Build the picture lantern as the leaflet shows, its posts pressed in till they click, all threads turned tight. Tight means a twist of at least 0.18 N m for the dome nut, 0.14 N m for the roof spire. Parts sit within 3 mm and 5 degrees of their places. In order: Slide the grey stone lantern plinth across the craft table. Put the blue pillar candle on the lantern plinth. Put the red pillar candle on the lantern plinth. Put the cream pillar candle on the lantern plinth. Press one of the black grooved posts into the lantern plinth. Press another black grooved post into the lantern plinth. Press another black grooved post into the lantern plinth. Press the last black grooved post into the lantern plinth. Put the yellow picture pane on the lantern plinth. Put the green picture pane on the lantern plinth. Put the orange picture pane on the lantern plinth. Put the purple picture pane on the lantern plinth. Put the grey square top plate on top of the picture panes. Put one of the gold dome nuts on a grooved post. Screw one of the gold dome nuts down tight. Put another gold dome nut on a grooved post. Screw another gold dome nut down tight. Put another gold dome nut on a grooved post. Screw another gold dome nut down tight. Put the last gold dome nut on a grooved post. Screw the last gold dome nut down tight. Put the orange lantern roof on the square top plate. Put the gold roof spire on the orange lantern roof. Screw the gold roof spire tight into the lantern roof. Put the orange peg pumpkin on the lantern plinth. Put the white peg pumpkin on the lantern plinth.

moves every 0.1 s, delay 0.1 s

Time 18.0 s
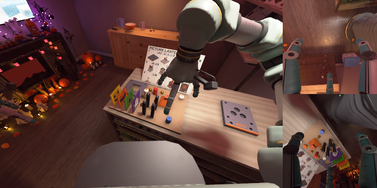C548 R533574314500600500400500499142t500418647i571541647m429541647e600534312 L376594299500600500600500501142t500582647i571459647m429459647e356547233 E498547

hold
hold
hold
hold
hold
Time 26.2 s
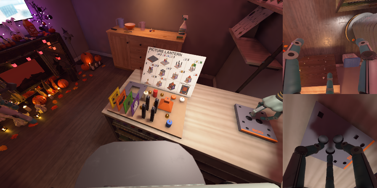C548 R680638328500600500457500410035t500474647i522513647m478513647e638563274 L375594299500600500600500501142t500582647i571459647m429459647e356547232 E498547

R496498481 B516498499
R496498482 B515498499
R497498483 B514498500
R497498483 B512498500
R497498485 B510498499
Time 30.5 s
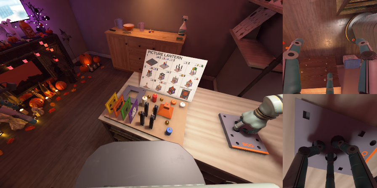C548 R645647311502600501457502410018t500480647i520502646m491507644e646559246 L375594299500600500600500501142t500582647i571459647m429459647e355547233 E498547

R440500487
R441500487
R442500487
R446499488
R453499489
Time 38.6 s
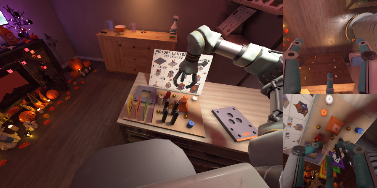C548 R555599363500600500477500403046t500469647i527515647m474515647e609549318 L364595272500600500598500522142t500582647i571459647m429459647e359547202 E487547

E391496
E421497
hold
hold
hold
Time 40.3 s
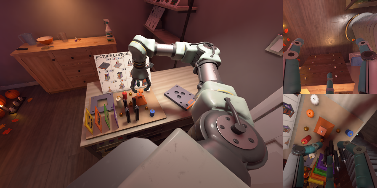C547 R503607360500600501524501403046t500469647i527515647m474515647e573554353 L360595205500600500577500563142t500582647i571459647m429459647e387547141 E460546

R543538463500499500500
R540542466500499500500
R531542474
R521538482499499500500
R511526490
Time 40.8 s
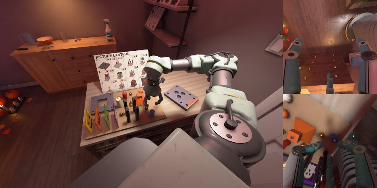C547 R519622346500600501526501403046t500469647i527515647m474515647e589560345 L360595205500600500577500563142t500582647i571459647m429459647e386547141 E460546

hold
hold
hold
hold
R501510499
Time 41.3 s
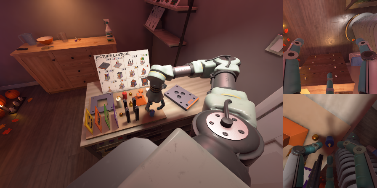C547 R522629344500600500526500404046t500469647i527515647m474515647e592562343 L360595205500600500577500563142t500582647i571459647m429459647e386547141 E460546

R501521499
R501530500
R501531500t500504500i496498500m504498500
R501527500t500505500i495498500m505497500
R500521499t500505500
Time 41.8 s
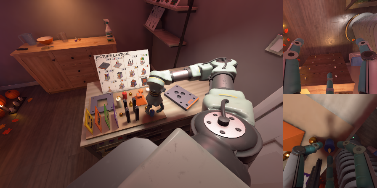C547 R522637344500600499526499404042t500471647i526514647m475514647e591564343 L360595205500600500577500563142t500582647i571459647m429459647e386547141 E460546

R500513499t500505500i495498500m505497500
Rt500505500i496497500m505497500
Rt500505500i496497500m505497500
R501500500t500505500i496497500m505497500
Rt500502499i497499499m503498498
Rt500507497i491495496m510495495
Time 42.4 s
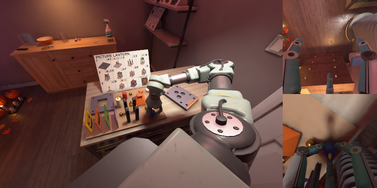C547 R522642344500600500526500404028t500478647i520511647m481511647e590566344 L360595205500600500577500563142t500582647i571459647m429459647e386547141 E460546

Rt500511494i485491492m515491491
Rt500513494i483490491m517490491
Rt500510496i486492493m514492493
Rt500508497i489494495m511493495
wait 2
R508490504
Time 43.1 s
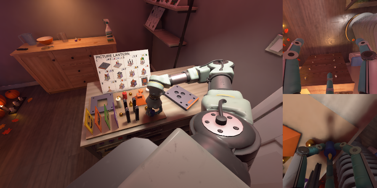C547 R522642344500600500526500404027t500479646i519511646m482510646e590567344 L360595205500600500577500563142t500582647i571459647m429459647e386547141 E460546

R517481511
R532478523
R546481533500499501500
R557487540
R562491544
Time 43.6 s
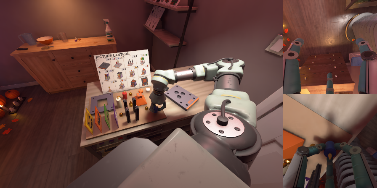C547 R529637349500600500527500404027t500479646i519511646m482510646e597562339 L360595205500600500577500563142t500582647i571459647m429459647e386547141 E460546

R563494545
R563495545
R563495545501499499500
R563495545
R563495545
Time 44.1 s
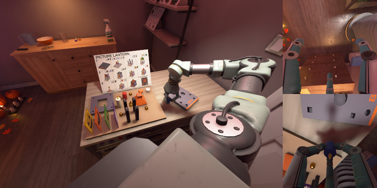C547 R553635366499600499527500404027t500479646i519511646m482510646e609556328 L359595205500600500577500563142t500582647i571459647m429459647e386547141 E460546

R563495545
R563497545500499500500
R561499543
R553504537
R541509529i489493495m512495495
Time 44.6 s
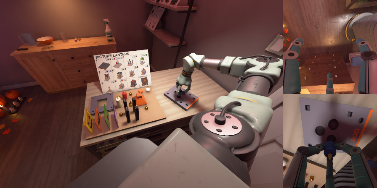C547 R577634383500600499529499404027t500479646i519511646m482510646e611554326 L359595205500600500577500563142t500582647i571459647m429459647e386547141 E460546

R525509517
R513506508t500509496i488493494m513494494
Rt500508497i489493495m511494495
hold
hold
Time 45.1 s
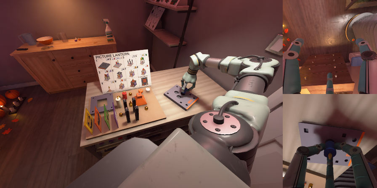C547 R588637391500600499529499404027t500479646i519511646m482510646e609556327 L359595205500600500577500563142t500582647i571459647m429459647e386547141 E460546

R500498499501500500500
hold
R499502499
R499509498
R498512498
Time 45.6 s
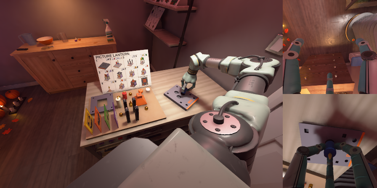C547 R588637391500600500529500404027t500479646i519511646m482510646e610556327 L359595205500600500577500563142t500582647i571459647m429459647e386547141 E460546

hold
R499504499
hold
Ri488494494
hold
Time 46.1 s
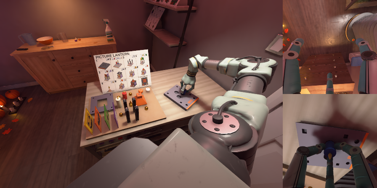C547 R587640391500600500529500404027t500479646i519511646m482510646e609556328 L359595205500600500577500563142t500582647i571459647m429459647e386547141 E460546

hold
hold
hold
R499498499
hold
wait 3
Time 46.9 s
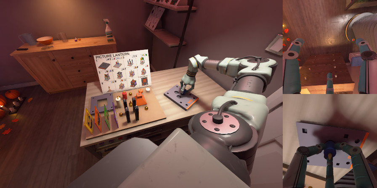C547 R587640391500600500529500404027t500479646i519511646m482510646e609556328 L359595205500600500577500563142t500582647i571459647m429459647e386547141 E460546

hold
R500499498
R501501498
R501503498
R501505499
R500506499
R500506499
R500507499
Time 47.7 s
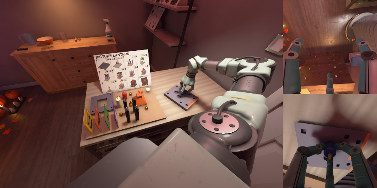C547 R587642391500600500529500404027t500479646i519511646m482510646e609557328 L359595205500600500577500563142t500582647i571459647m429459647e386547141 E460546

R501507499
R501506499
R501504499
hold
Rt500510496i487493494m513493494
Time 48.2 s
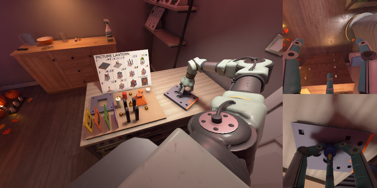C547 R587644391500600500529500404026t500479646i519511646m482510646e608557329 L360595205500600500577500563142t500582647i571459647m429459647e386547141 E460546

R500499499t500512495i485491493m515492493
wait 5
Rt500508497i490494496m510494496
R500499499500499500500t500502499i497499499m502499499
Rt500499500i501500500m499501500
R500497499500500500500t500498500i502501500m498501500
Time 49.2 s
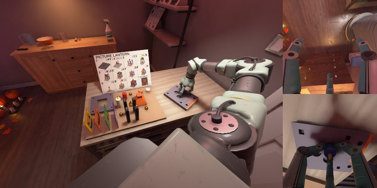C547 R587644391500600500529500404028t500478646i520511646m482511647e608557329 L360595205500600500577500563142t500582647i571459647m429459647e386547141 E460546

R500485499t500497500i503502500m497502500
R498472499t500495500i504503500m494503500
R485459498t500493500i506504500m493504500
R469454496i504503500
R450461494
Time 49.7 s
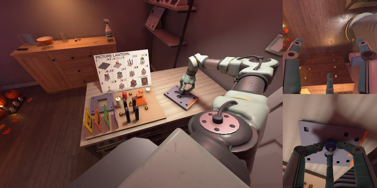C547 R585636390500600500529500404041t500471646i525515646m475514647e609556328 L359595205500600500577500563142t500582647i571459647m429459647e386547141 E460546

R438472492
R429482492
R426487492499501500500
R425488491
R425488491
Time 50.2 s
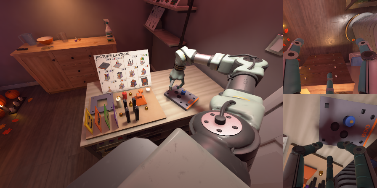C547 R560627388500600500529500404045t500470646i526516646m473515647e605557332 L359595205500600500577500563142t500582647i571459647m429459647e386547141 E460546

R425488490
R425488491
R425488491e452508530
R425489491
R425489491501501500500
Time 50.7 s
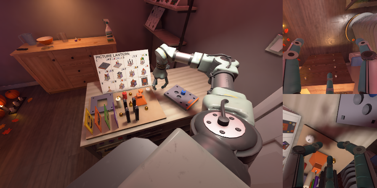C547 R531623386500600500528500404045t500470646i526516646m473515647e590562344 L360595205500600500577500563142t500582647i571459647m429459647e386547141 E460546

R426488491
R426488491
R426488492
R425488491
R425489491
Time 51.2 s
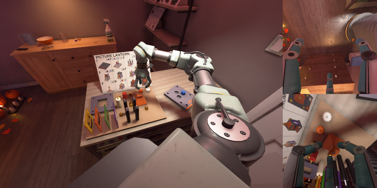C547 R502619383500600500527500404045t500470646i526516646m473515647e569564354 L360595205500600500577500563142t500582647i571459647m429459647e386547141 E460546

R426493491
R430500491
R447512493
R466522495500501501500
R485521498
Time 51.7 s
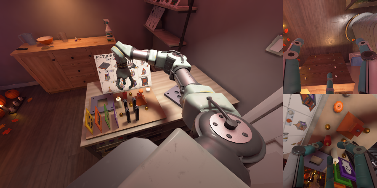C547 R476619381500600500527500404045t500470646i526516646m473515647e544564358 L360595205501600500577500563142t500582647i571459647m429459647e387547141 E460546

R496513499
hold
hold
hold
R501499500
hold
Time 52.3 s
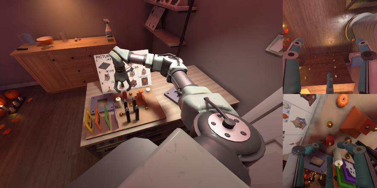C547 R473623380500600500526500404045t500470646i526516646m473515647e540568358 L360595205500600500577500563142t500582647i571459647m429459647e387547141 E460546

R501506500
R501517500
R501529499
R502535499
R502534499t500504500i496497500m504498500
